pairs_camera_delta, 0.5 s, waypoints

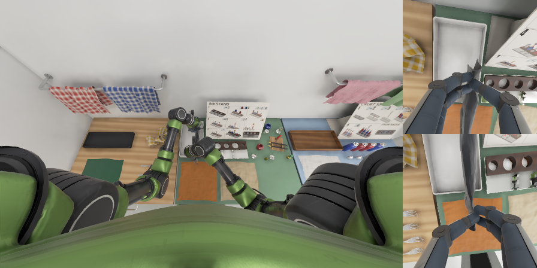R -40 133 821, 7 33 94, 100 -3 -6, 0, tips 0 8 139, 12 15 145, -12 17 145. L -39 -29 904, 7 32 94, 100 -3 -6, 0, tips 0 7 141, 12 -3 144, -12 -1 144. Base. Head 0 63. Camera 959, 0 -46 -89

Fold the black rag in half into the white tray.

R: position x=+0 y=-73 z=+41 rotation rx=+6.7 ry=+2.1 rz=-1.7 thumb thumb_x=+0 thumb_y=+16 thumb_z=-11 index index_x=+0 index_y=-17 index_z=-7 middle middle_x=+0 middle_y=-18 middle_z=-7 | L: position x=+7 y=-73 z=+40 rotation rx=+6.6 ry=+1.9 rz=-1.7 thumb thumb_x=+0 thumb_y=-18 thumb_z=-10 index index_x=+0 index_y=+16 index_z=-9 middle middle_x=+0 middle_y=+14 middle_z=-7 | base forward=+0 left=+0 turn_left=+0.0
